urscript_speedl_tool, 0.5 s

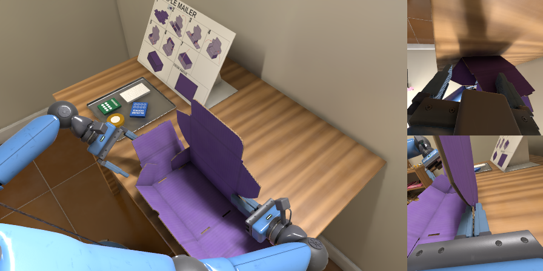R 88 718 377, -65 20 73, 75 1 66, 6. L -205 705 497, 76 62 -20, 50 -35 80, 90. Base. Camera 774, 0 77 64, 100 0 0

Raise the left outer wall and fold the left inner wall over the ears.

speedl(in_tool([0.000, 0.000, 0.000, 0.00, 0.00, 0.00]), a=5) # right
rq_move(255) # right
speedl(in_tool([-0.074, -0.001, 0.064, -0.34, 0.07, 0.07]), a=5) # left
rq_move(10) # left
set_base([0.000, 0.000, 0.000])
